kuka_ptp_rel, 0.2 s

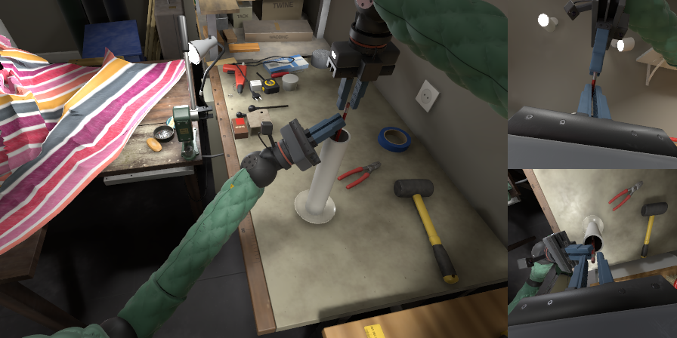R joints 93 17 -84 82 92 -97 -156, 848 73 394, 0 0 -100, 67 -75 0, 18. L joints 17 3 -8 105 -69 27 -87, 839 79 346, 61 -56 56, -67 -74 0, 6. Torso joints 744. Camera 318 -35 761, 55 34 -76, 55 -83 3

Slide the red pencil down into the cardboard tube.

R: PTP_REL {A1 0.01, A2 -0.05, A3 0.01, A4 -0.16, A5 0.03, A6 -0.06, A7 -0.09}
R: GRIP(12.7)
